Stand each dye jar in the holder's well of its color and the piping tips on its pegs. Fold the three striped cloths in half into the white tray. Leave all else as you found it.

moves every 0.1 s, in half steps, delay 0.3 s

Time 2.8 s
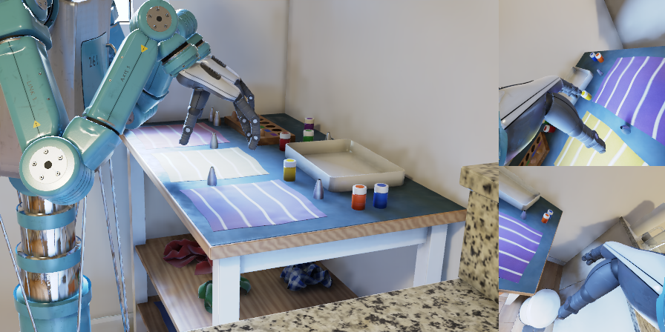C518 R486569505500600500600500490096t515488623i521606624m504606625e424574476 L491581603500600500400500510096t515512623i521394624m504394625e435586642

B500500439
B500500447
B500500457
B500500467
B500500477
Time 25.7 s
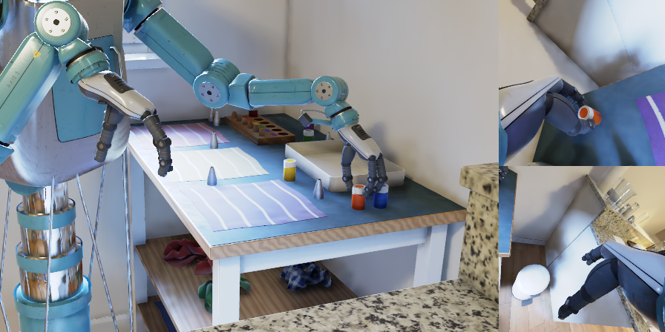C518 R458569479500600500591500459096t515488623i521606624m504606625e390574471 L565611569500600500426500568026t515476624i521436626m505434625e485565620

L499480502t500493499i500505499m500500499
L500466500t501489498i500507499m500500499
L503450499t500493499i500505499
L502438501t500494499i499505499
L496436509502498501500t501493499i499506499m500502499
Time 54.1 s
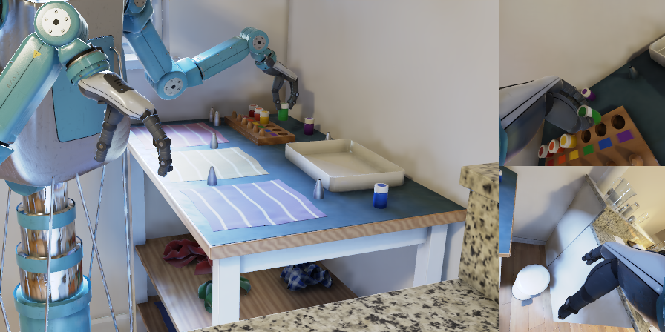C518 R458569479500600500591500459096t515488623i521606624m504606625e390574471 L529597716500600500415500447023t516472625i522435625m504435626e446570674

L491528513
L496522502t500492498i499505499m501503499
L500512500
L500506500
hold
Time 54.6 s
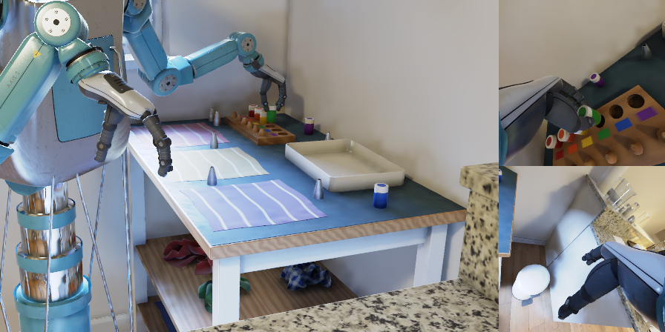C518 R458569479500600500591500459096t515488623i521606624m504606625e390574471 L523603724500600500414500450023t516472625i522435625m504435626e444570675

hold
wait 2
L498502499504500498500
L498504496508500498500
L498508496508500498500
L498510499506500499500
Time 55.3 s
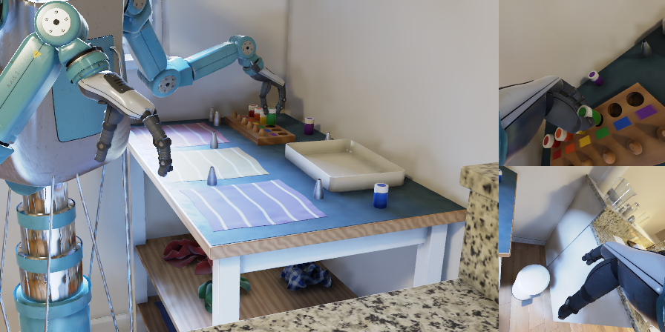C518 R458569479500600500591500459096t515488623i521606624m504606625e390574471 L523604724500600500414500450023t516473625i521435626m504435626e443571674

L500512500
L500512500
L500512500
L500512500
L500510500
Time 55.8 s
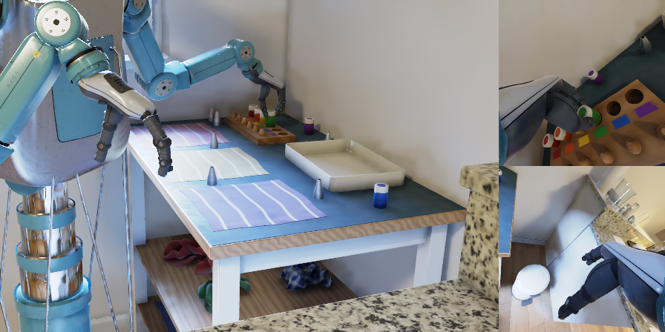C518 R458569479500600500591500459096t515488623i521606624m504606625e390574471 L523606724501600505414504450023t516473625i521435626m504435626e442572673

L500508500
hold
L500502500
hold
hold
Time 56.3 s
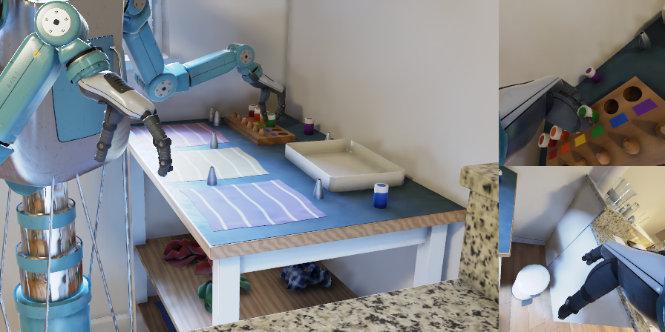C518 R458569479500600500591500459096t515488623i521606624m504606625e390574471 L523609724501600505414503450023t516473625i521435626m504435626e441573672

hold
Lt500496499i500502499m500502499
Lt499500500i500501500m500501500
Lt500501500i500499500m500499500
Lt500501500i500498500m500498500
Lt500502500i500497500m500497500
Lt500503500i500497500m500497500
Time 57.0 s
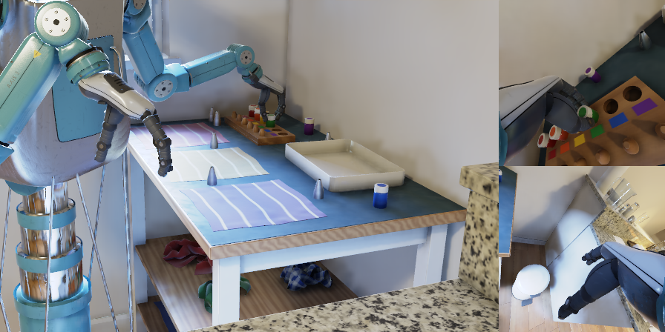C518 R458569479500600500591500459096t515488623i521606624m504606625e390574471 L523609724501600505414504450025t515474625i521434626m504434626e441573672

Lt500507500i500492500m500492500
Lt500507500i500492500m500492500
hold
hold
hold
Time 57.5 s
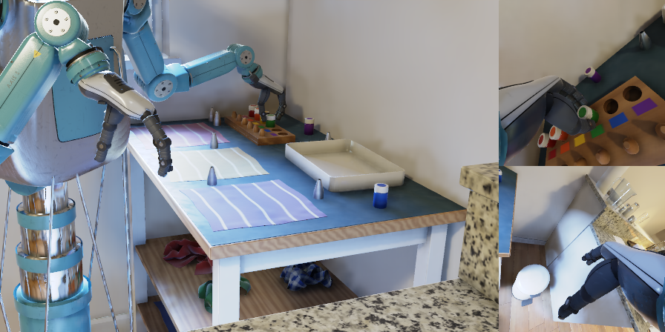C518 R458569479500600500591500459096t515488623i521606624m504606625e390574471 L523609724501600505414504450040t515480625i521426626m504426626e441573672

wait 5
L500494500
L500484500
L500468500
L502456497
L505450482500504500500
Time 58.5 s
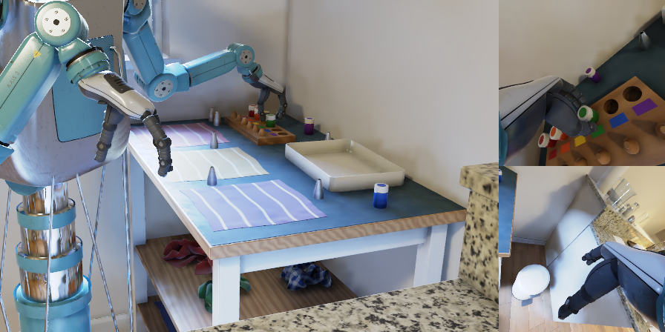C518 R458569479500600500591500459096t515488623i521606624m504606625e390574471 L523608724501600505414503450044t515483625i521424626m504423626e441573672

L513450463500508500500
L522466438500510500500
L529486421499512502500
L530498412499514502500
L531500410497516501500
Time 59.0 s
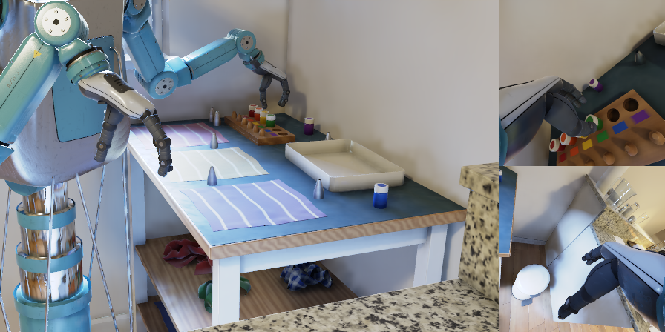C518 R458569479500600500591500459096t515488623i521606624m504606625e390574471 L526596717502600505411504454044t515483625i521424626m504423626e442572673

L531500410497516501500
L530500412497514501500
L533500411498514499500
L531502410498516499500i500499500
L530500412497516501500t500501500m500499500
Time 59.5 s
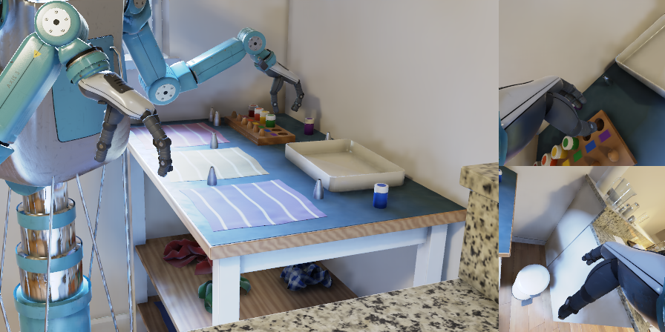C518 R458569479500600500591500459096t515488623i521606624m504606625e390574471 L534596693501600504406503466044t515483625i521424626m504423626e445575668

L530500412497514501500
L533500411499514502500
L531500410500514500500
L531500410498516499500
L530500412497516501500
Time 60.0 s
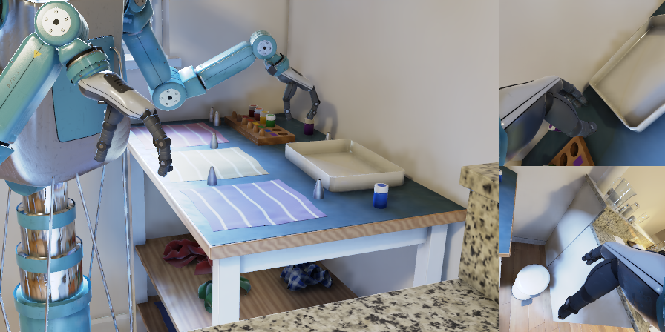C518 R458569479500600500591500459096t515488623i521606624m504606625e390574471 L542596670501600503402502478046t515483625i521423626m504423626e452577662

L532500413497514501500
L533500411500514500500t500501500i500499500
L531500410500516500500
L530500412497516501500
L530500412497514501500
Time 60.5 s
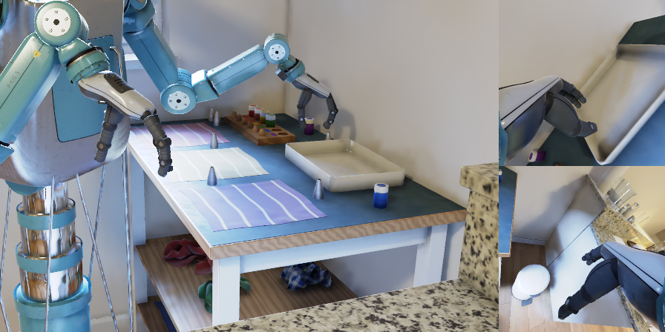C518 R458569479500600500591500459096t515488623i521606624m504606625e390574471 L550596646501600503400502492046t515484625i521423626m504423626e460577654

L531500410498514499500m500499500
L531500410500516500500
L530500412500516500500
L532498413497514501500
L531500410497514501500t500501500i500499500
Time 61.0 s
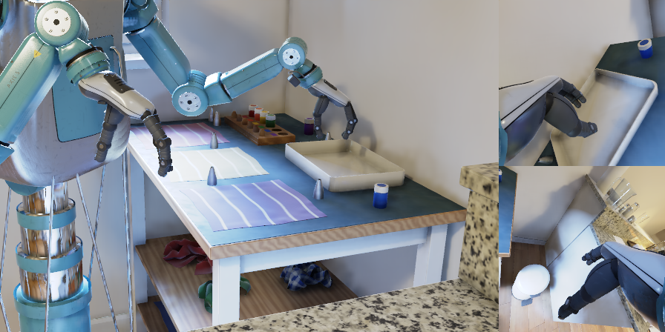C518 R458569479500600500591500459096t515488623i521606624m504606625e390574471 L558596623501600502400501505047t515484625i521422626m504422626e470576643

L531500410498514499500
L531500410500516500500
L530498412500516500500
L530498412498514499500
L530500412498514499500
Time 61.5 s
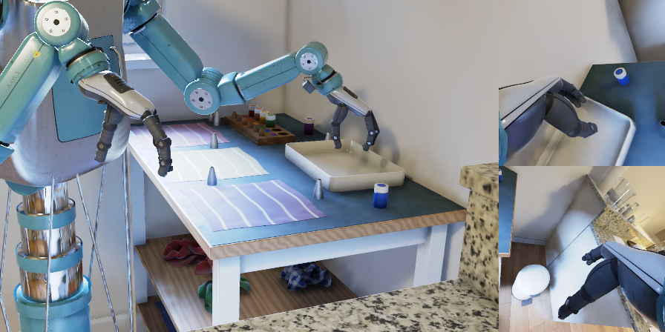C518 R458569479500600500591500459096t515488623i521606624m504606625e390574471 L567596599500600501402500519048t515485625i521421626m504422626e480571630

L532502413499514502500
L529512421499514502500e530458455
L522526435498510499500t500499500i500501500m500501500e522464467
L513542463498506499500e509482480
L504550486
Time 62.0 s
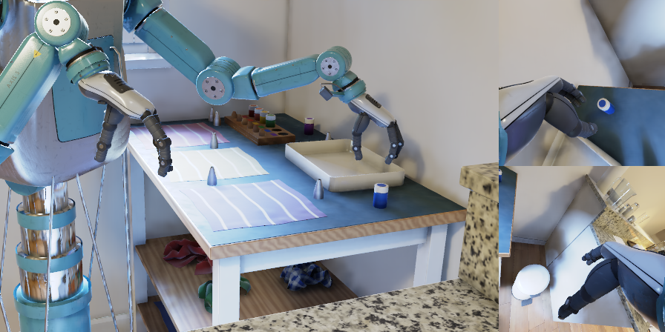C518 R458569479500600500591500459096t515488623i521606624m504606625e390574471 L575597576499600500405499532049t515485625i521421626m504422626e489561616

L499552497i500501500
L500542500
L500530500
L499520502
hold
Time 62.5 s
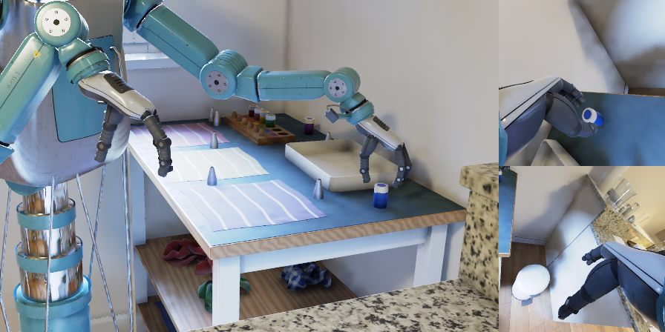C518 R458569479500600500591500459096t515488623i521606624m504606625e390574471 L576608571499600500406499534047t515484625i521422626m504423626e489558612

L500504500
hold
L500500500
hold
hold
hold
